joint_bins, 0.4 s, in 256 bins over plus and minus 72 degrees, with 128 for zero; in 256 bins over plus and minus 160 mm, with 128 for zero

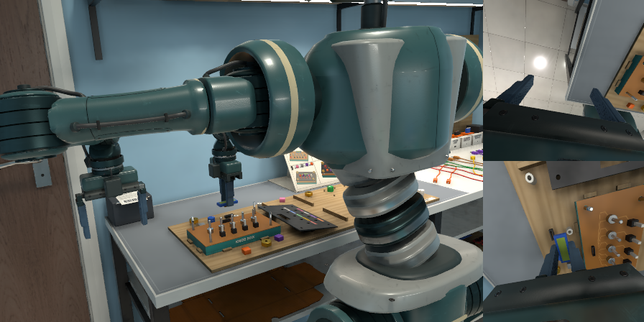R joints 70 -4 -80 62 -113 90 -26, 489 76 71, 1 1 -100, -100 0 -1, 21. L joints 86 85 -97 114 85 -80 29, 361 407 123, 0 -1 -100, 0 -100 1, 110. Torso joints 415. Base. Camera -488 539 448, 86 -45 -24, -48 -88 -6

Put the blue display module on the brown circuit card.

127 125 130 144 127 136 145 1 128 128 128 128 128 128 128 255 128 128 128 128
